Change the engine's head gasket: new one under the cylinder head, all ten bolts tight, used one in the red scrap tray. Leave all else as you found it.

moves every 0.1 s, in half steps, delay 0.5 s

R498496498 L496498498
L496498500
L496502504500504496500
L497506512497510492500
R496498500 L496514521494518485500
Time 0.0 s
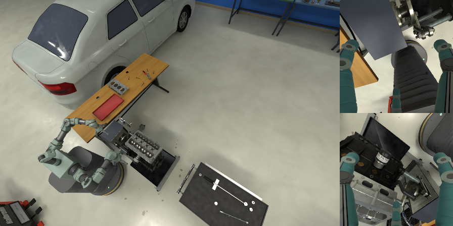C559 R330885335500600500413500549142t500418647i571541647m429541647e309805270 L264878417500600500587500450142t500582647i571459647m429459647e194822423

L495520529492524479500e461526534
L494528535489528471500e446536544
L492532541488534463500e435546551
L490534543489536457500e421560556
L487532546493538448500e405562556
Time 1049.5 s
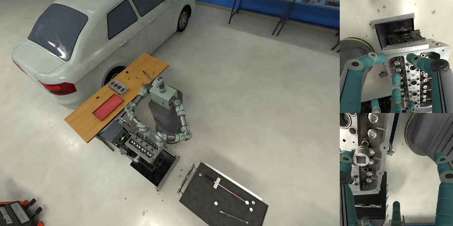C559 R410880403513599506575486564142t500414645i571541647m429541647e357824456 L439876365490598485476483404044t500530647i526485646m474485647e510843385

R449496531
R449496531
R443496528t500495498
R439494508t500492497
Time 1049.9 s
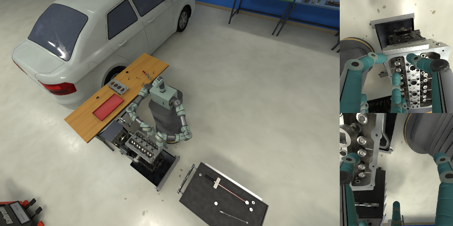C559 R416881406513599505575486564142t500419647i571541647m429541647e360825455 L439876365490598485476483404044t500530647i526485646m474485647e509843385

R442490486
R462492480t500499500
hold
R498496500
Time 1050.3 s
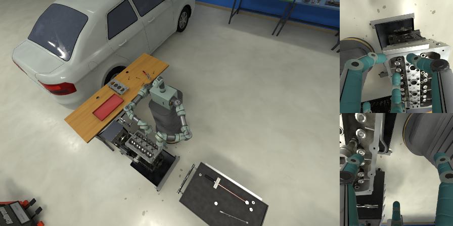C559 R409881411514599505575486565142t500425649i571541647m429541647e354825458 L439876365490598485476483404044t500530647i526485646m474485647e509843385

hold
hold
hold
hold
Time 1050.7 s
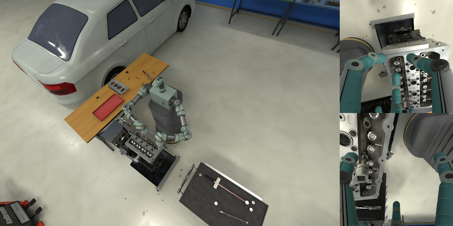C559 R400880409514599506575486564142t500417647i571541647m429541647e349825462 L439876365490598485476483404044t500530647i526485646m474485647e510843385

R498498504 L498496504
R498498504 L496496504
hold
hold
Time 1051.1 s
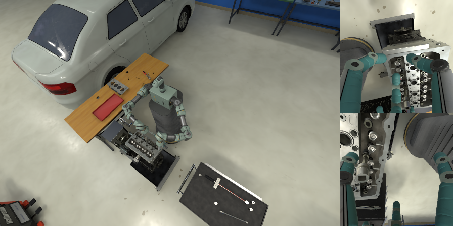C559 R400880409514599505575486564142t500418647i571541647m429541647e349824462 L439876365490598485476483404044t500530647i526485646m474485647e510843385

hold
hold
R526500497
R553500488
R568500479
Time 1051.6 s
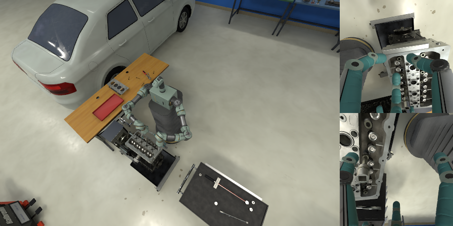C559 R400880409514599505575486564142t500418647i571541647m429541647e349825462 L438876366490598485476483404044t500530647i526485646m474485647e509843385

R564498473
R562500481t500504501
R562500494t500510504
R526500513t500512505
R476496525t500505502
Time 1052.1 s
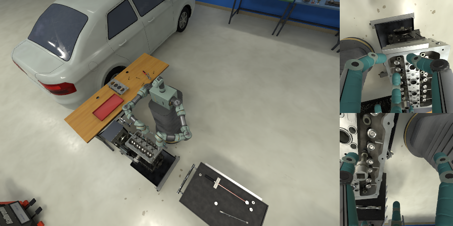C559 R405881408514599506575486564142t500417647i571541647m429541647e354824458 L438876366490598485476483404044t500530647i526485646m474485647e509843385

R443496532t500499500
R437496535
R433498529
R422498524t500494498
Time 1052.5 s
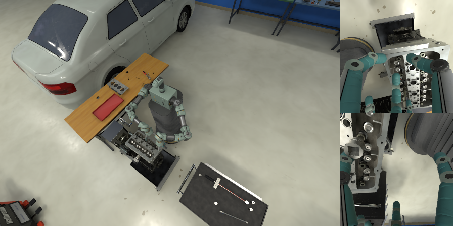C559 R414881404513599506575486564142t500416646i571541647m429541647e360824455 L438876365490598486476484404044t500530647i526485646m474485647e509843385

R425498518t500489496
Rt500479493
Rt500492496
Rt500500499
